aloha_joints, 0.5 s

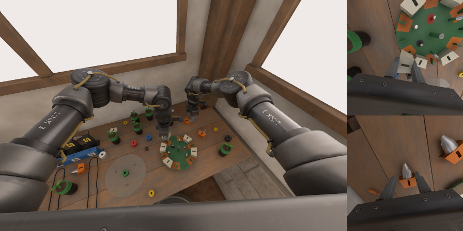R joints 86 1 -130 47 -55 23 -140, 646 -150 880, 0 0 -100, -97 -25 0, 50. L joints 88 2 -110 91 -71 -2 83, 478 28 926, 0 0 -100, -100 10 1, 31. Torso joints 833. Base. Head -3 50. Camera 128 -3 1524, 64 -3 -77, -5 -100 0
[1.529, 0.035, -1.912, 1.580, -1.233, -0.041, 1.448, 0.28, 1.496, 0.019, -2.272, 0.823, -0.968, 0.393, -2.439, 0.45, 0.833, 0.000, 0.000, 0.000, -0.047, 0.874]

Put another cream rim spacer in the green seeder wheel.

[1.473, -0.084, -1.908, 1.349, -1.233, -0.023, 1.756, 0.00, 1.497, 0.021, -2.271, 0.826, -0.968, 0.392, -2.438, 0.45, 0.833, 0.000, 0.000, 0.000, -0.046, 0.873]
